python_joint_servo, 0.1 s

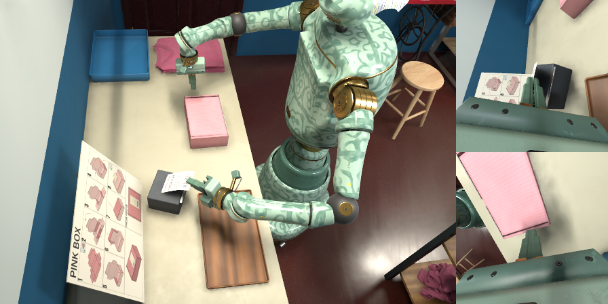R joints 71 24 -59 80 120 -131 11, 527 -141 134, -13 10 -99, 99 -7 -13, 0. L joints 20 59 -23 93 133 -36 -144, 558 322 134, 69 -65 -30, -32 10 -94, 0. Torso joints 325. Base. Camera 602 948 1123, -14 -60 -79, -99 11 10
right.servo_j([1.243, 0.424, -1.034, 1.399, 2.088, -2.290, 0.186])
right.gripper.move(0.000)
left.servo_j([0.354, 1.027, -0.407, 1.615, 2.330, -0.621, -2.507])
left.gripper.move(0.000)
torso.move(0.325)
base.move(0.000, 0.000, 0.000)

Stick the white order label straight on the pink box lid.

right.servo_j([1.241, 0.424, -1.033, 1.399, 2.085, -2.289, 0.184])
left.servo_j([0.368, 1.095, -0.502, 1.765, 2.174, -0.419, -2.383])
